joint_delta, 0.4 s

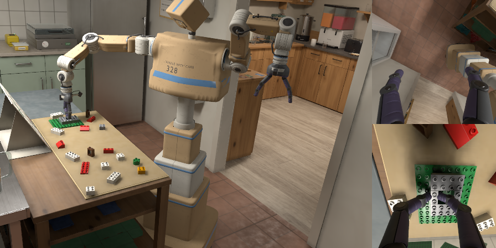R joints 87 77 -115 75 -60 9 36, 295 -595 37, 3 4 -100, 58 81 5, 8, tips 0 -12 144, 0 13 146. L joints 137 -2 94 94 84 47 -93, 300 501 383, 0 0 -100, 0 -100 0, 126, tips 0 75 146, 0 -74 147. Torso joints 595. Base. Camera 1815 644 831, -87 -30 -38, -36 93 9

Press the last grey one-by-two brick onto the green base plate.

R496474497505483463528492t500528484i500458470 L501500501498500501502500 B500500500
